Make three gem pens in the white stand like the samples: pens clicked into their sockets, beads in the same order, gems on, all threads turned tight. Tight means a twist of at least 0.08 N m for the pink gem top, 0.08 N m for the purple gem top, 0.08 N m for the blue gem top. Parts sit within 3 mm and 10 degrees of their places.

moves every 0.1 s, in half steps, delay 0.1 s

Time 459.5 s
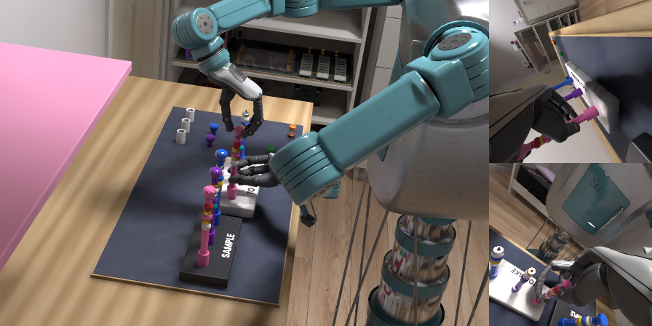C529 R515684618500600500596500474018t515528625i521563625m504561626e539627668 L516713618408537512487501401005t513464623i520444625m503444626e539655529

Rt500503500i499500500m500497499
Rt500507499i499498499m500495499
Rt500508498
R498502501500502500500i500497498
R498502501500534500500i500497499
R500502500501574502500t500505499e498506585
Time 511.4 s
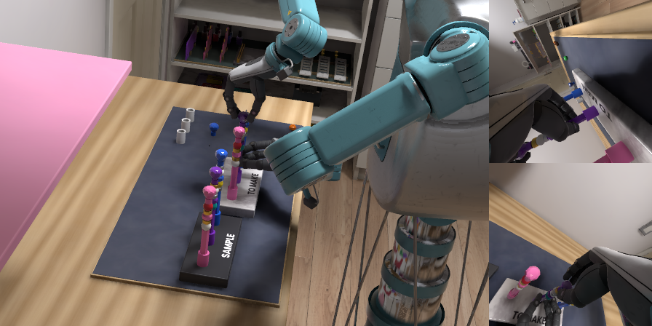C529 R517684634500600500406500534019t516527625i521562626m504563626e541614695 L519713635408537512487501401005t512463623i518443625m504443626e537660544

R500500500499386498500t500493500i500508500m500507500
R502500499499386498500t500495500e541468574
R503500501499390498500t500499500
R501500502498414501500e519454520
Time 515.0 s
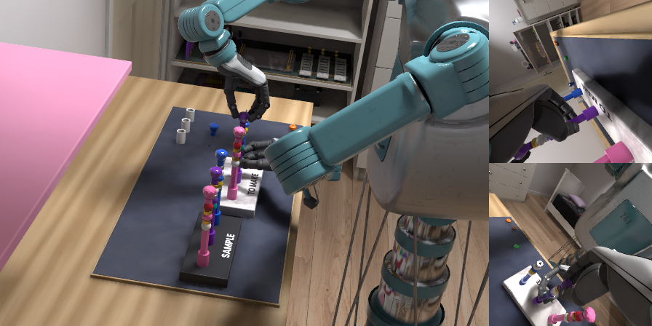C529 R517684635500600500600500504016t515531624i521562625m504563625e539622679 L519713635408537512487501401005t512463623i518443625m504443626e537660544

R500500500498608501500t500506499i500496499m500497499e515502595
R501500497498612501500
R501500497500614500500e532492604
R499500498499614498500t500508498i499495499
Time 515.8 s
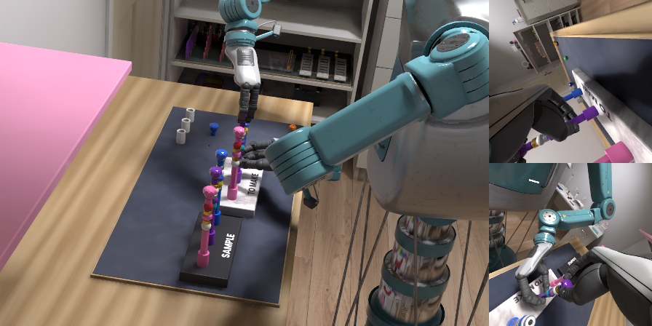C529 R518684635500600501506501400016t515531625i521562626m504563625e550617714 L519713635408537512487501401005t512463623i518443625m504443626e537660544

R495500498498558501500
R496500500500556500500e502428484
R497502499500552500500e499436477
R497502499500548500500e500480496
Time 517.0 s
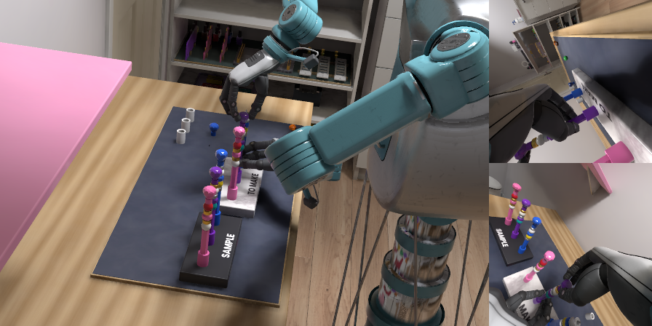C529 R517684634501600500401501483016t515530625i521561625m504562625e548614711 L519713635408537512487501401005t512463623i518443625m504443626e538660544

R497500503501614502500
R497500503502614499500e473528403
R497500503502610499500e480502409
R499500503503572501500e488486440
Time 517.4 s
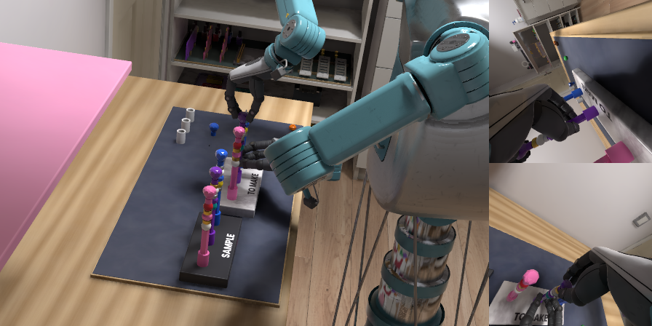C529 R517684634501600499421501561016t515530625i521561626m504562625e541620692 L519713635408537512487501401005t512463623i518443625m504443626e537660544

R499500503501530502500
R499500503500506500500
hold
hold
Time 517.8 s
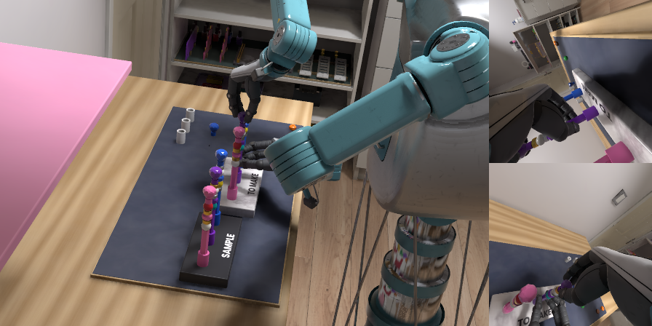C529 R517684634500600500437500577016t514530625i521561626m504562625e539619684 L519713635408537512487501401005t512463623i518443625m504443626e538660544

R499500503500496500500t501505499i500498500m500499500
R499500503500488500500t500501500i500499500m500499500
R498500501500452500500t500499500i500501500m500501500
R500502500500412500500t500499500i500502500m500502500e512468560
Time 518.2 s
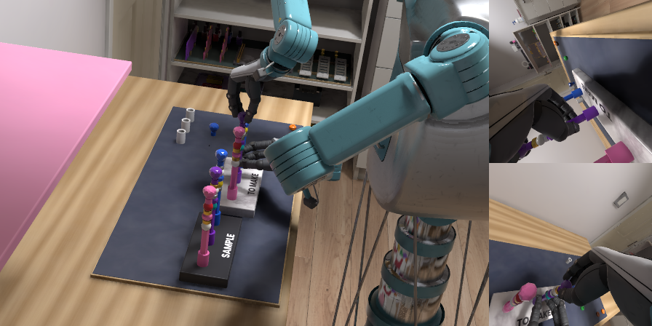C529 R517684634500600500431500573017t515529625i521561626m504562626e539618685 L519713635408537512487501401005t512463623i518443625m504443626e537660544

R503502501500390500500t499498500i500503500m500503500
R503502501499384498500t499498500i500504500m500504500e530466594
R503500501499384498500t499494499i500508500m500507500
R503498501500384500500m500505500e542472586
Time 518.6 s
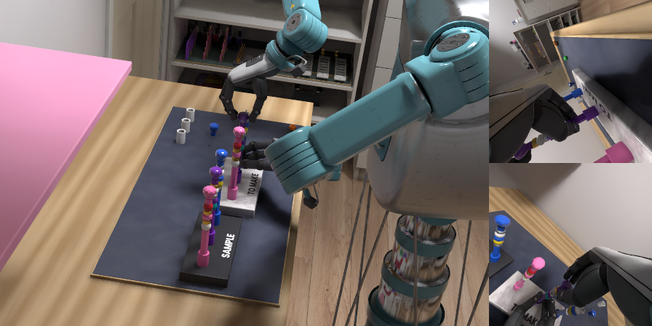C529 R517684634500600500400500505024t515526625i521564626m504566625e543612700 L519713635408537512487501401005t512463623i518443625m504443626e538660544

R504500500500382500500t500497499
R504500500499388498500e533460549
R502500499498414501500t500501500
R499498498496440502500e507456497
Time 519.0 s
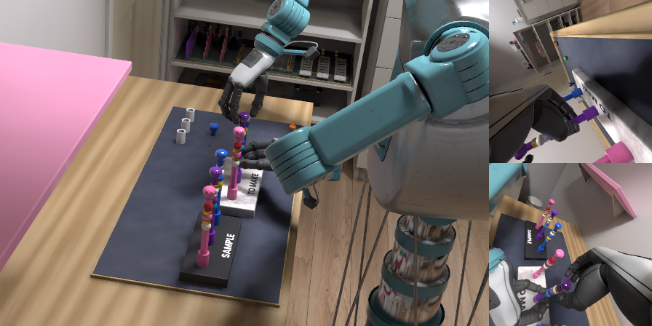C529 R517685635501600501426502433033t515522624i521570626m504570626e551605714 L519713635408537512487501401005t512463623i518443625m504443626e538660544

R502498499497454499500
R503498501500460500500e498454475
R498500501500462500500e499472481
R496500500500460500500
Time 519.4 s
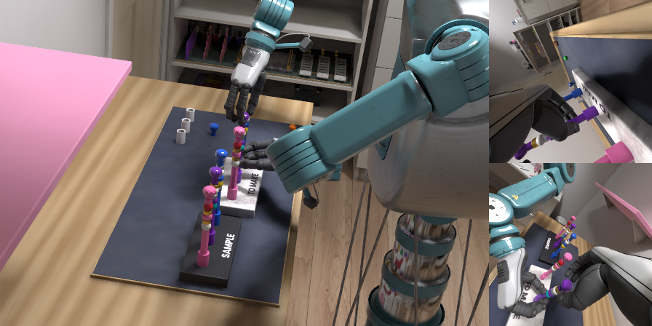C529 R518684634500600501452501412032t515523624i521570626m504570626e551596711 L519713635408537512487501401005t512463623i518443625m504443626e538659544

R497500499500454500500e501572534
R503500501500448500500
R502500504500446500500e503594527
R500500500500440500500
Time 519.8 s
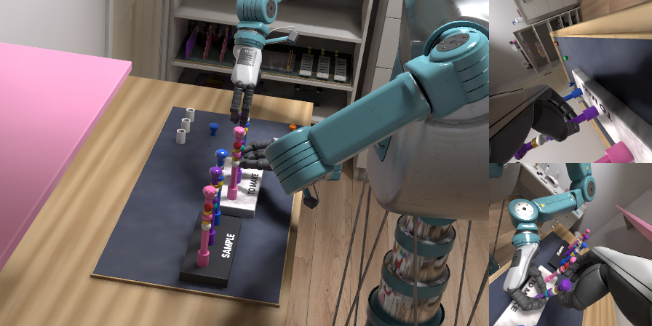C529 R517684635500600501484501401032t515523624i521570626m504570626e551606715 L519713635408537512488501401005t512463623i518443625m504443626e537660544

R499502503500418500500
R499502503500398500500
R500502500500388500500
R500500500500386500500
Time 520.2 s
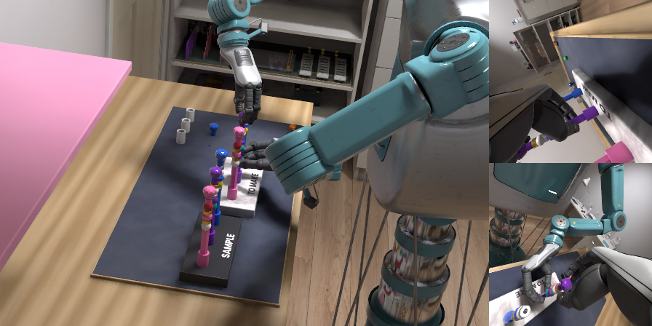C529 R517684635500600500544500410032t515523624i521570626m504570626e548621711 L519713635408537512487501401005t512463623i518443625m504443626e538660544

R501500502500386500500e464504398
R499500503503386501500
R496500502503386501500e477484393
R496502502503396501500
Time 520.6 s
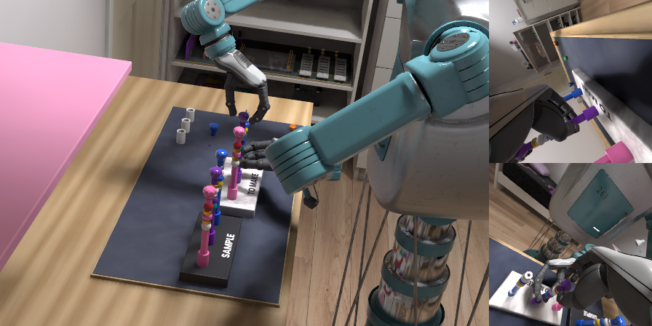C529 R518684635501600499596499472032t515523624i521570626m504570626e541624691 L519713635408537512487501401005t512463623i518443625m504443626e538660544

R496500502503436503500
hold
hold
hold
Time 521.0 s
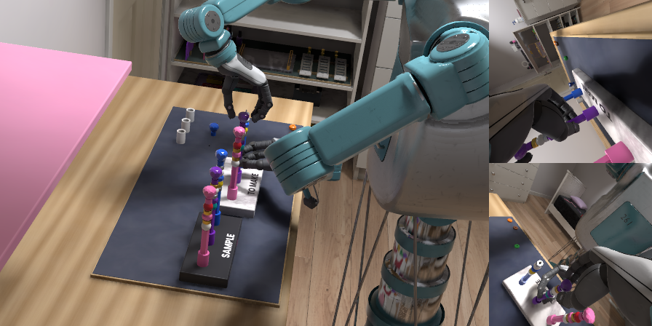C529 R517684635500600500600500510032t515523624i521570626m504570626e539622679 L519713635408537512487501401005t512463623i518443625m504443626e537660544

R498500501500500500500i500498500m500499500
Rt500505500i500493500m500494500
hold
Rt500505500i500493500m500494500
Rt500504500i500493500m500494500
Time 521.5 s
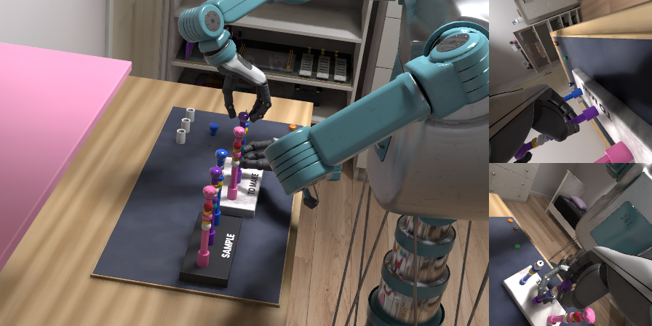C529 R517684635500600500600500510024t515526624i521565626m504566626e539622679 L519713635408537512487501401005t512463623i518443625m504443626e537660544

Rt500504500i500493500m500494500
Rt500504500i500498499m500499499
Rt500502500i500496499m501498499
Rt501506498i499494497m501497498
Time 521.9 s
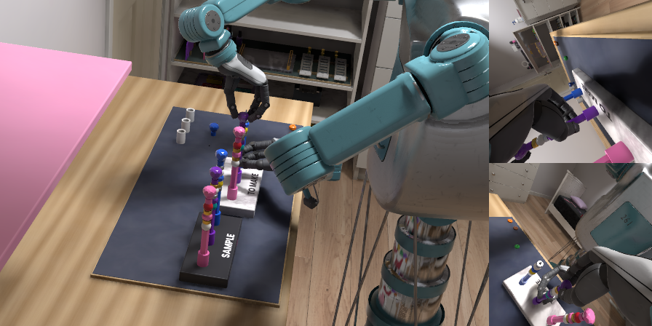C529 R517684635500600500600500510017t515529625i522561626m504562626e539622679 L519713635408537512487501401005t512463623i518443625m504443626e537660544

Rt501507498i499492498
hold
R499500498500528500500m500496499
R499500498500572500500e505500554
R500502500500604500500
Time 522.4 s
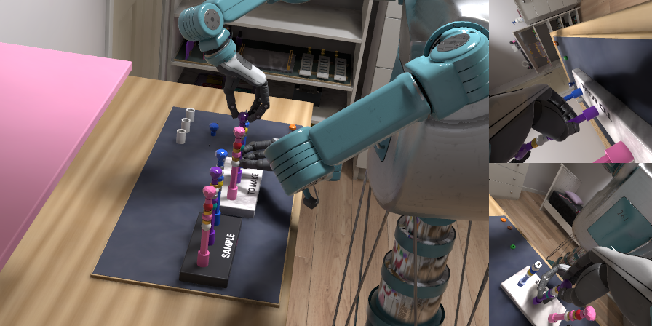C529 R517684635500600500600500496016t515530624i521560626m504562626e539622680 L519713635408537512487501401005t512463623i518443625m504443626e537660544

R500502500500614500500e520498602
R499500498500614500500
R497500499498616501500e536488602
R497502499498614501500
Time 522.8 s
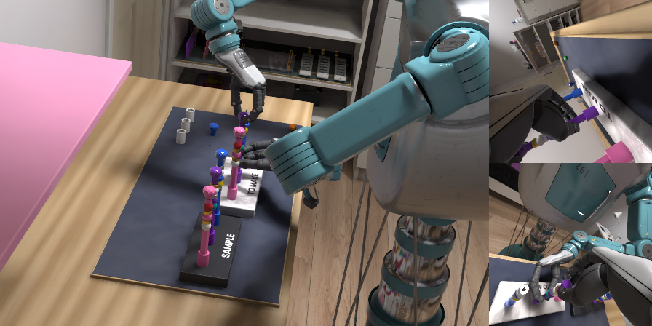C529 R518684635500600501566501425016t515530624i521560626m504562626e543622699 L519713635408537512487501401005t512463623i518443625m504443626e537660544

R497502499498612501500e542464580
R497500499498598501500e529444549
R496500502498576501500
R496502502498560501500e512436508
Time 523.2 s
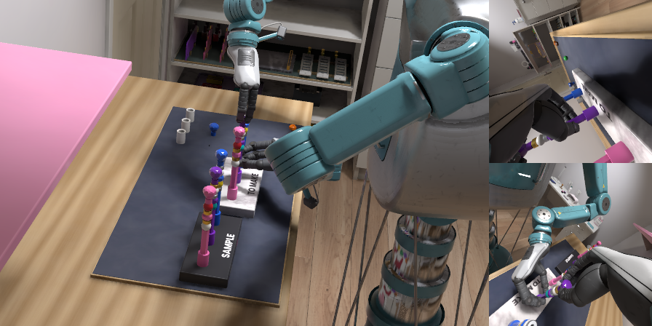C529 R518684634500600501499501400016t516530624i521560626m504561626e550614715 L519713635408537512487501401005t512463623i518443625m504443626e538660544

R496502500498556501500
R498500501500554500500
R499502503499548498500e501452480
R500502500499544498500e503504507
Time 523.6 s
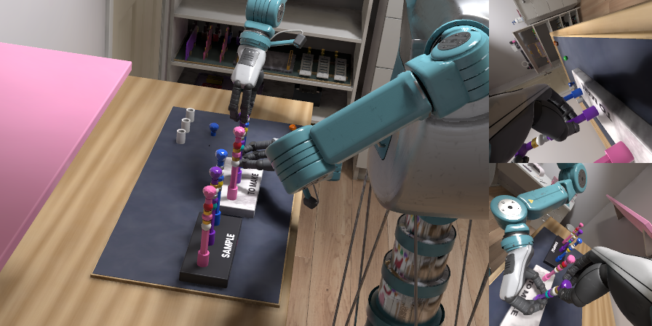C529 R518684634500600501460501408016t516530624i521560626m504561626e551599713 L519713635408537512487501401005t512463623i518443625m504443626e538659544

R498502501500544500500e504544526 Le498506496
R496500502500544500500
R498502501500550500500
R498502501501572502500t499506498i500495498m500498499
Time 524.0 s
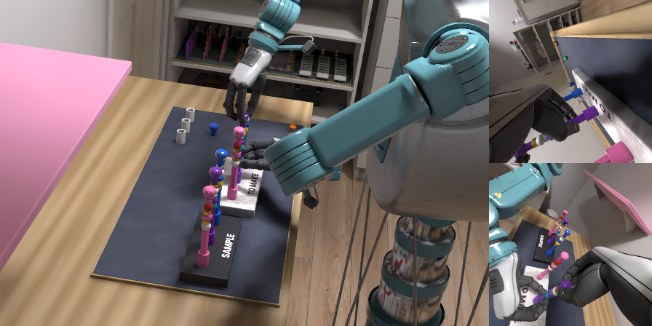C529 R517684634501600500434501425016t516529624i521560626m504561626e552604715 L519713635408537512487501401005t512463623i518443625m504443626e537660544

R496500502501598502500t499507498i500494498
R496500502498612501500e466538443
R496500502498614501500t500508498
R496500502501614502500e460526408
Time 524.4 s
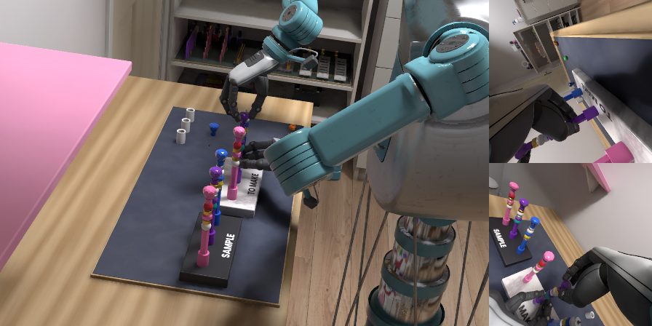C529 R517684634501600499401500485016t514529624i522559626m504561626e547613710 L519713635408537512487501401005t512463623i518443625m504443626e537660544

R497500503502614499500
R497500503502614499500e475532407 Lt504469485m501514492
R500500504503606501500t505505499i499497499e482512414
R500500504503568501500t507506499e490494444
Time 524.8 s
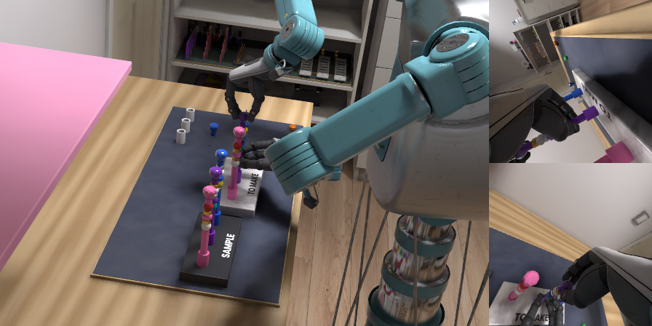C529 R517684634501600499422501562015t510529624i522558626m504562626e540619692 L519713635408537512487501401005t512463623i518443625m504443626e538660544

Rt508507499
R502500504500506500500i499496499m500496499
R501500502500500500500t502508498
Rt501508498m500497499
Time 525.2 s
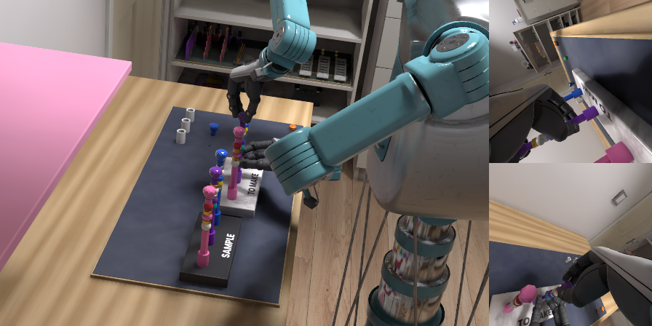C529 R516684634500600500437500578015t516530624i522559626m504561626e539619684 L519713635408537512487501401005t512463623i518443625m504443626e538660544

Rt500504499i500498499m500499499
R503502501500496500500t500499500i501500500m500500499
R503502501500472500500i500501500m500501500
R501500502500434500500t500498500i500502500m500502500
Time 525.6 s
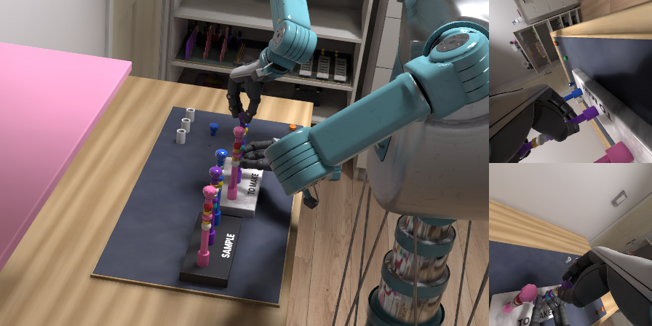C529 R517684634500600500435500576016t516529624i522559626m504562625e539619684 L519713635408537512487501401005t512463623i518443625m504443626e538660544

R501500502499406498500t500497500i499502500m500503500e515466567
R503500501499396498500t499497500i500503500m500503500
R502500499500394500500t499493500i500510499m500507500e529472586
R502500499500392500500t499495500i500508499
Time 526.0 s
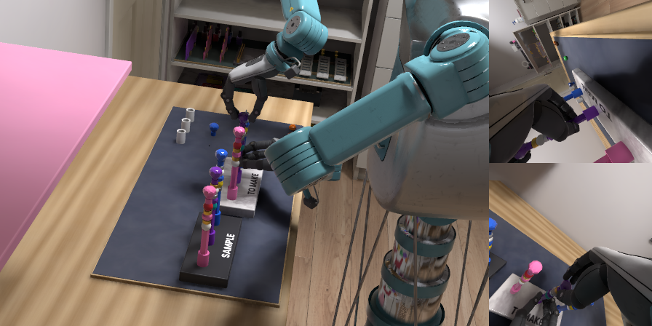C529 R517684634501600500402500520023t516526624i522563626m504565625e542613696 L519713635408537512487501401005t512463623i518443625m504443626e538660544

R503500501500392500500t499498500m500504500e540474581
R503500501498392501500t499501500
R503500501497398499500e531460544
R503500501499408498500
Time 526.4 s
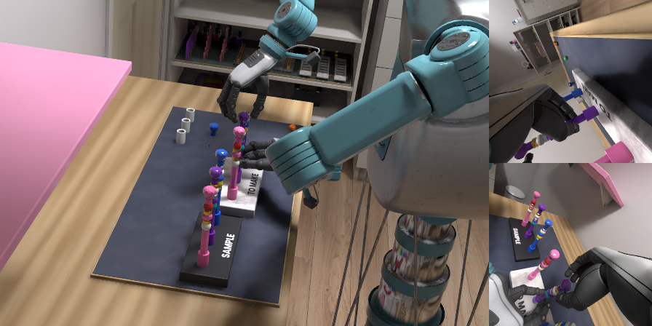C529 R517685634500600501415501447032t515523624i522570625m504570625e549608712 L519713635408537512487501401005t512463623i518443625m504443626e538660544

R502498499497418499500t500501500e505424474
R497496499496448502500
hold
hold
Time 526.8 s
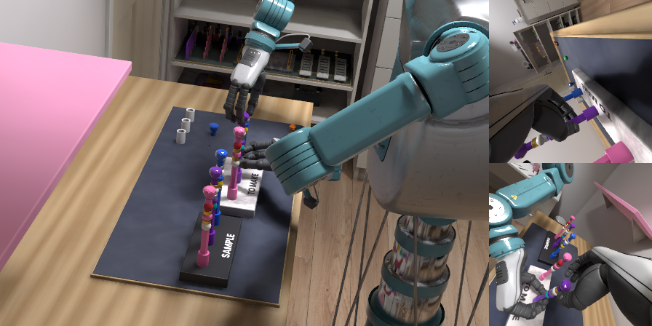C529 R517684634500600500449500414031t515524624i522570625m504570625e551596711 L519713635408537512487501401005t512463623i518443625m504443626e538660544

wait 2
Rt500505500i499496500m500495500
R498500501500504500500
Rm500495500e502518514
R500500500500504500500t500504500i500496500m500495500
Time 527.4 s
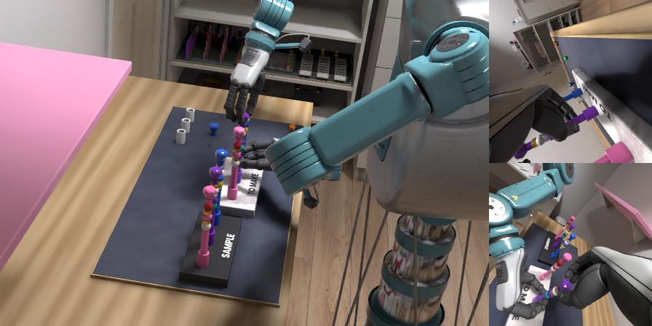C529 R517684634500600500448500414025t515527624i521567625m504567625e551596711 L519713635408537512487501401005t512463623i518443625m504443626e538660544

R500500500500506500500t500499500m500495500
R500500500500506500500i500496500m500495500
R498500501500504500500i500496500m500494500
R500500500500508500500i500496500m500494500
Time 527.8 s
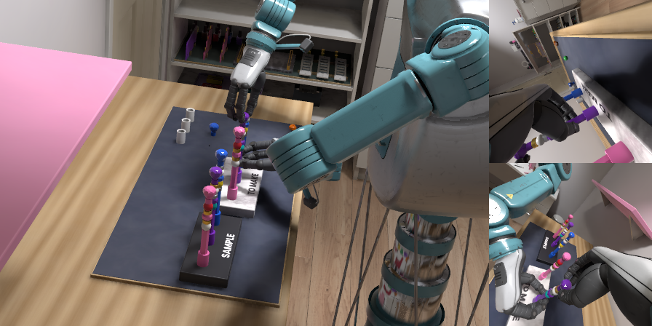C529 R517684634500600500445500416020t515527624i521563625m504561626e552599713 L519713635408537512487501401005t512463623i518443625m504443626e538659544

R500502500502530499500t500504499i500499500m500498499
R500502500502552499500t501511497i500495498m501497497
R498502501500564500500t502518495i500491496m501495496
R498500501498566501500t503520494i499489496m501492496e487534490
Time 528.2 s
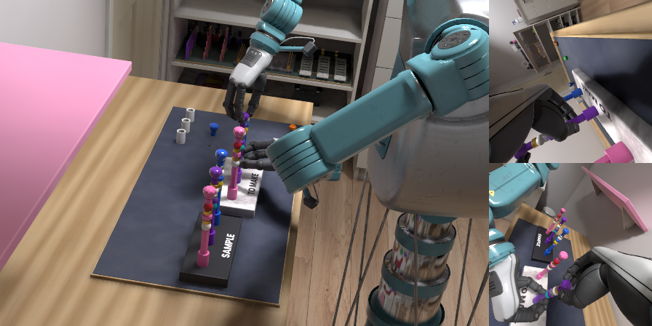C529 R517684634500600501430501429017t514528624i521561625m504560626e551604715 L519713635408537512487501401005t512463623i518443625m504443626e538659544

R498498501499566503500t503513497i499494498m500492497
R496498502500566500500t505513497i499494498
R496500502500566500500t507515496i499494498m500490496e475512456
R497500503500566500500t507518495i499492497
